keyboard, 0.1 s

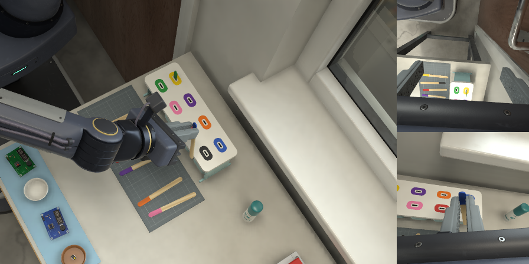R 98 978 394, 72 59 38, 60 -25 -76, 9. L -53 872 710, 0 100 0, 84 0 54, 110. Camera 1171, 11 92 37, 99 -12 0

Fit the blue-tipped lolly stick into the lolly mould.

R> d8 s4 i4 e1 j1 x9
